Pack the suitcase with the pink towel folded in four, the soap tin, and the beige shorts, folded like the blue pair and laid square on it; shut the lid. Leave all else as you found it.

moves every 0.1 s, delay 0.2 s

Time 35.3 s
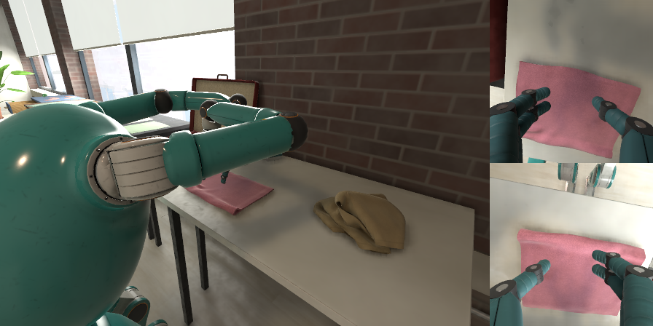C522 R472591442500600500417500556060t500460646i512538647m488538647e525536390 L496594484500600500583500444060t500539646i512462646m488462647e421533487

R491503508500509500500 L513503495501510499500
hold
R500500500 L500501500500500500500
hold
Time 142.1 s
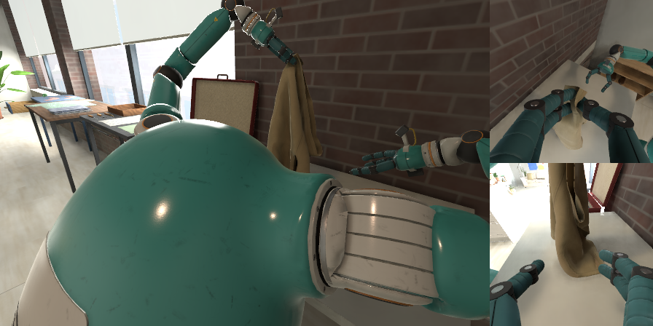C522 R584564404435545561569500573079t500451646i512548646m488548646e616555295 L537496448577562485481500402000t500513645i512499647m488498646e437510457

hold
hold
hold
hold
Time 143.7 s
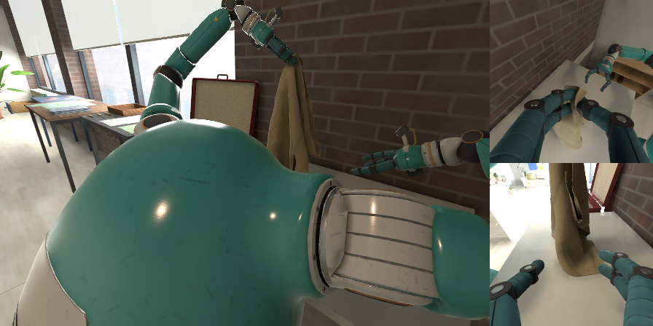C522 R584564404435545561569500573079t500451646i512548646m488548646e616555295 L537496448577562485481500402000t500513645i512499647m488498646e437510457

hold
hold
R496493508t500507500i500492500m500492500
R491487515t500512500i500488500m500488500e502493515
R489486518i500488500m500488500
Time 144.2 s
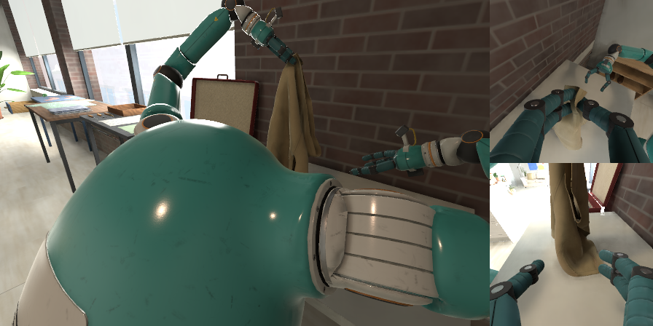C522 R583563405435545561569500573078t500452646i512547646m488547646e616555297 L537496448577562485481500402000t500513645i512499647m488498646e437510457

R489487518t500509499i500489500m500489500
R489488517t500502499i500498500m500498500
R488490517t500510498i500492499m500492499
R488492517500501500500t500501500i500499500m500499500
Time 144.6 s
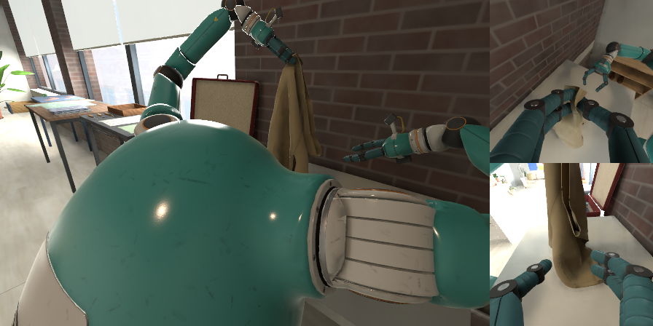C522 R579558413435545561569500573053t500464645i512534646m488534646e617552305 L537496449577562485481500402000t500513645i512499647m488498646e437510457

R487494516t500510499i500492499m500492499
R487496515t500500501i500499501m500499501
R486497515t500506500i500495500m500495500
R485500515t500497501i500502501m500502501
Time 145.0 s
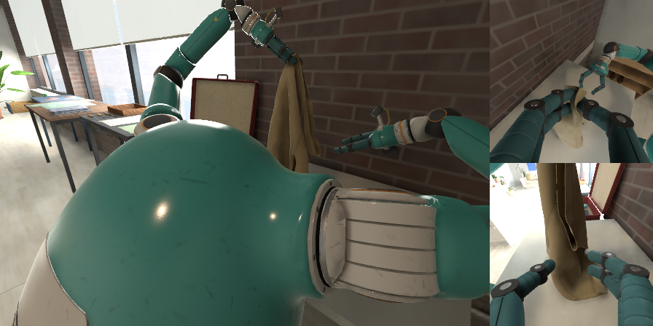C522 R573555420436546561569500572041t500471645i512529646m488529646e616551313 L537496448577562485481500402000t500513645i512499647m488498646e437510457

R485501515
R485503514e498497512
R485504514
R485506514
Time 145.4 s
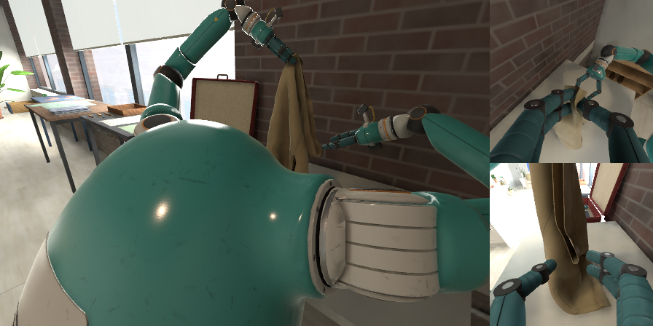C522 R566555427436546561569500572045t500469645i512530647m488531647e615551320 L537496449577562485481500402000t500513645i512499647m488498646e437510457

R485508514
R485511514
R485511514
R491507508
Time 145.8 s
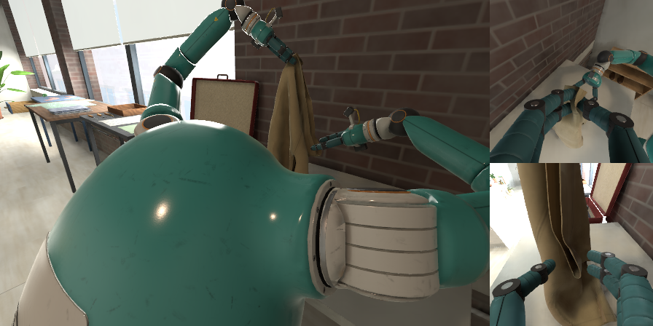C522 R560559433436546561569500572046t500468645i512531647m488531647e613552326 L537496448577562485481500402000t500513645i512499647m488498646e437510457

hold
R500500500
R500500500
hold
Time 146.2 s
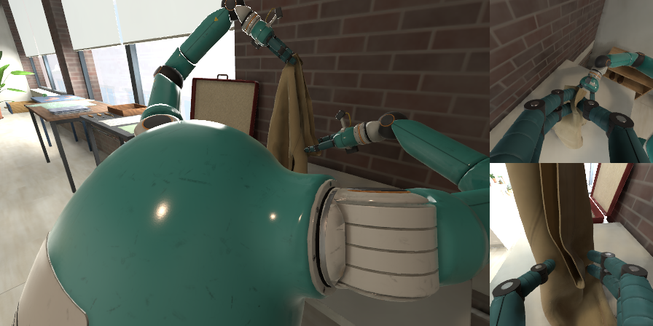C522 R558561435436546562569500572046t500468645i512531647m488531647e612553329 L537496448577562485481500402000t500513645i512499647m488498646e437510457

hold
hold
hold
hold
